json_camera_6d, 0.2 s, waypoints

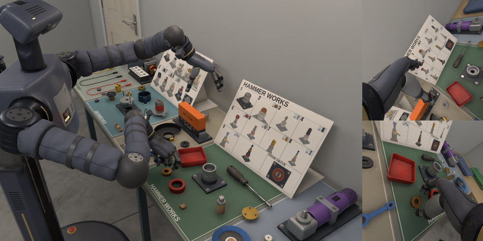R -56 168 1233, 1 85 53, 97 12 -22, 48, tips 15 15 124, 24 78 126, 6 78 125, -10 41 66, -21 39 60. L 83 -117 1194, 2 85 53, -100 3 -1, 96, tips 15 12 123, 21 -106 124, 4 -106 125, -13 -107 122, -28 -104 102. Base. Camera 836, -2 -85 -53
{"right": {"position": [-0.056, 0.168, 1.233], "rotation": [0.248, -0.519, 0.818, 0.969, 0.120, -0.218], "gripper": 0.048, "thumb": [0.015, 0.015, 0.124], "index": [0.024, 0.078, 0.126], "middle": [0.006, 0.078, 0.125], "ring": [-0.010, 0.041, 0.066], "little": [-0.021, 0.039, 0.060]}, "left": {"position": [0.083, -0.117, 1.194], "rotation": [0.022, 0.527, -0.850, -1.000, 0.028, -0.008], "gripper": 0.096, "thumb": [0.015, 0.012, 0.123], "index": [0.021, -0.106, 0.124], "middle": [0.004, -0.106, 0.125], "ring": [-0.013, -0.107, 0.122], "little": [-0.028, -0.104, 0.102]}, "base": [0.000, 0.000, 0.000]}

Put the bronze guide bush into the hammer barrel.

{"right": {"position": [-0.056, 0.172, 1.236], "rotation": [0.245, -0.516, 0.821, 0.969, 0.115, -0.217], "gripper": 0.048, "thumb": [0.015, 0.015, 0.124], "index": [0.024, 0.078, 0.126], "middle": [0.006, 0.078, 0.125], "ring": [-0.010, 0.041, 0.067], "little": [-0.021, 0.039, 0.060]}, "left": {"position": [0.083, -0.117, 1.194], "rotation": [0.022, 0.527, -0.850, -1.000, 0.028, -0.008], "gripper": 0.096, "thumb": [0.015, 0.012, 0.123], "index": [0.021, -0.106, 0.124], "middle": [0.004, -0.106, 0.125], "ring": [-0.013, -0.107, 0.122], "little": [-0.028, -0.104, 0.102]}, "base": [0.000, 0.000, 0.000]}
